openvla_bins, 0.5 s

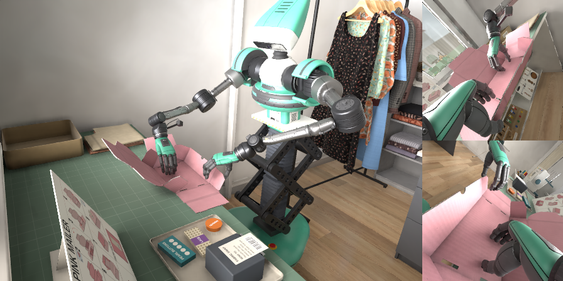R -182 122 1397, -4 92 39, 48 36 -80, 49, tips 15 15 125, 21 79 126, 4 79 126, -13 80 122, -27 82 109. L 18 144 1282, -29 87 39, 95 31 3, 50, tips 15 -14 125, 21 -79 125, 4 -79 125, -13 -80 122, -27 -82 109. Base. Camera 1440, 3 -92 -39

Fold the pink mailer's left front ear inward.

128 128 128 128 128 128 141 127 127 127 128 128 128 128 128 128 128 128 128 128 128 128 78 120 110 129 117 134 133 128 128 128 128 128 128 128 128 128 128 128 128 128 128 128 128 128 128
